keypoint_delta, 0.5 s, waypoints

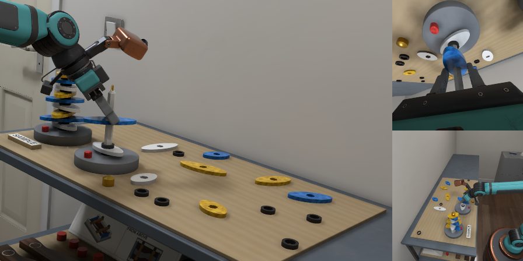R -164 290 1272, 59 79 19, -31 0 95, 44. Base. Camera 417, 3 23 97, 99 -11 0

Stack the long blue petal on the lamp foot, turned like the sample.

R499550500505500487497500514 B500500500
